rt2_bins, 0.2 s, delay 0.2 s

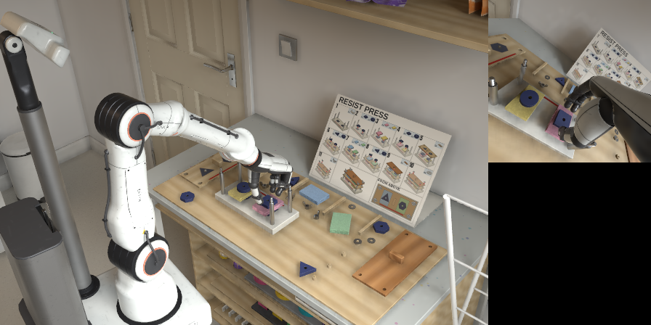R 550 132 93, 1 0 -100, 99 15 1, 48, tips 21 32 177, 34 101 178, 9 101 178, -14 59 82, -31 58 74. Base. Camera -289 -1033 1185, 45 69 -56, 82 -58 -5

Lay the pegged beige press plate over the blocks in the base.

0 128 128 128 128 128 128 164 128 128 128 128 128 128 128 128 128 128 128 129 128 128 128 128 128 128
